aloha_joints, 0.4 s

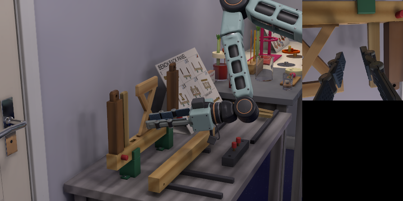R joints 7 67 37 136 2 -96 -45, 532 218 934, 95 24 -19, -27 94 -20, 34. Torso joints 382. Base. Camera -191 1494 1419, 48 -83 -28, -87 -50 -2
[0.124, 1.165, 0.643, 2.380, 0.040, -1.683, -0.792, 0.24, 0.382, 0.000, 0.000, 0.000]

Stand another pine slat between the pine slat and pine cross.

[0.248, 1.014, 0.366, 2.461, -0.341, -1.473, -0.823, 0.24, 0.383, 0.000, 0.000, 0.000]
